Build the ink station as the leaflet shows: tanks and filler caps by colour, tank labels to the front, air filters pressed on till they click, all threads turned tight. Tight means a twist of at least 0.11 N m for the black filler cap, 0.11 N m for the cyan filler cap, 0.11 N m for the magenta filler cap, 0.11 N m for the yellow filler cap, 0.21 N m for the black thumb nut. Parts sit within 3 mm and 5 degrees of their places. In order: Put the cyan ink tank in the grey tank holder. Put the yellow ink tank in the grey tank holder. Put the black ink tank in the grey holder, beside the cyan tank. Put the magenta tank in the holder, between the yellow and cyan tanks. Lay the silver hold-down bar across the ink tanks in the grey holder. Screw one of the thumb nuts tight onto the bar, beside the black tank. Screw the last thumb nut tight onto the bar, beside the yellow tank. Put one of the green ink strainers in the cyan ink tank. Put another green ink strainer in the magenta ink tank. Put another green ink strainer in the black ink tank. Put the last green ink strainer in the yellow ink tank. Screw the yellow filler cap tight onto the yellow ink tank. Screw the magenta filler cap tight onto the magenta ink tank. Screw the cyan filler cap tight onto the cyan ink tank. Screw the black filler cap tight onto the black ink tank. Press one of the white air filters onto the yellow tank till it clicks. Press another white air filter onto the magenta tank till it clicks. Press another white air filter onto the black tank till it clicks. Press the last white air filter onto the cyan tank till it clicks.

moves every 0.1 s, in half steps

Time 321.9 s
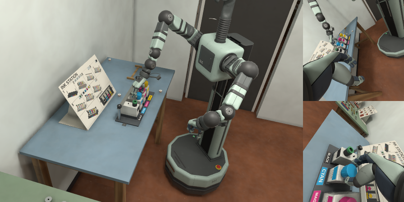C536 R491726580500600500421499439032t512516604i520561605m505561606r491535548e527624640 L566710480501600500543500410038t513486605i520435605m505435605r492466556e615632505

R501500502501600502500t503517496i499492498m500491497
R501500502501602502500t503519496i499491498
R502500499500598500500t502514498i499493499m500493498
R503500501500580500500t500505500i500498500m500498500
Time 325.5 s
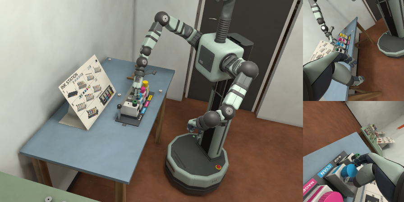C536 R491726580499600500476500403031t512516604i521560605m505560605r491534550e522629647 L566710480501600500543500410038t513486605i520435605m505435605r492466556e615632505

R503500501500600500500r500501498
R503500501500600500500t502511498i499495499
R503500501503600501500r500501499e533500428
R503500501503600501500t502509499r500501499
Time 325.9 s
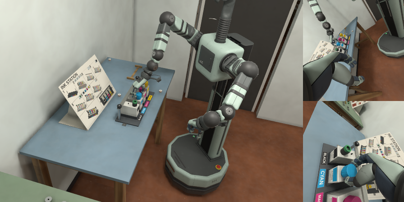C536 R491726580499600500416499446032t512516604i520561606m505560606r491535548e529625636 L566710480501600500543500410038t513486605i520435605m505435605r492466556e615632505

R501500502500600500500i499495499
R501500502500598500500t501507499i499496499m500496499
R503500501500582500500t500503500i500499500m500499500
R504500501500558500500t499500500i500501500m500501500
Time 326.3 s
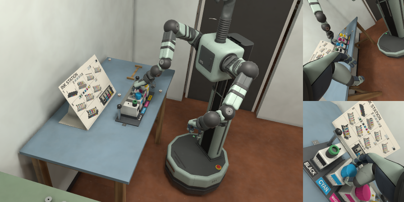C536 R491726580499600499402499518033t512515605i520561605m505561606r491536547e536631621 L566711480501600500543500410038t513486605i520435605m505435605r492466556e615631505

R503500501500532500500m500501500r500500501
R501500504500506500500t501500500i500501500m500501500
R501498504500480500500t501499500i500501500m500501500
R501498504500454500500t501497500i500504500m500503500
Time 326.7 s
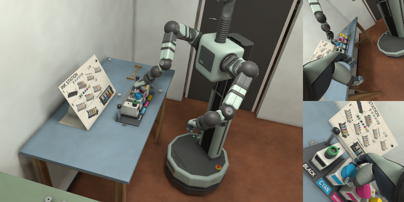C536 R491726580499600499402499520035t512514605i520562606m505562606r491536548e536632620 L566710480501600500543500410038t513486605i520435605m505435605r492466556e615631505

R501500504500426500500t501493500i500507500m500508500r500499502
R503500503500406500500i500507500r500499504
R503498503500398500500t500497500m500505499r500499505
R501498502499396498500r500499504
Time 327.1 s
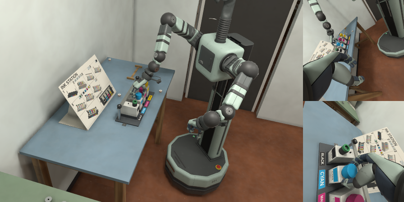C536 R491726580499600501415500447049t513508605i520570606m505570606r491535552e530625633 L566710480501600500543500410038t513486605i520435605m505435605r492466556e615631505

R501498502497396499500r500499504
R501498502497396499500
R501498502497394499500
R501498502498394501500
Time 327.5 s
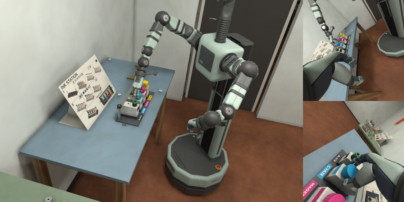C536 R491726580499600500468500405049t512509605i520570606m505570605r491534555e523628647 L566710480501600500543500410038t513486605i520435605m505435605r492466556e615632505

R501498504500394500500
R501498504499394498500t500501500i499499500m500498500
R501500504499396498500t500505500i499495500m500495500
R501500504500400500500t500508500i500492500m500492500
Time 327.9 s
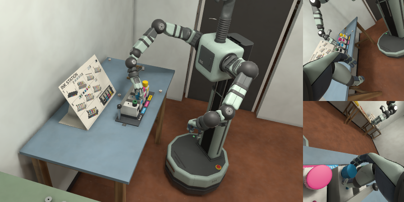C536 R491726580499600500555501416044t512511605i520567606m505567605r491534555e518639644 L566710480501600500543500410038t513486605i520435605m505435605r492466556e615632505

R501500504500418500500t500506500i500495500m500495500
R502500506500442500500t500504500i500495500m500495500
R502498506500470500500t500504500i500496500m500496500
Rt501509498i500494499m500496499r500500499
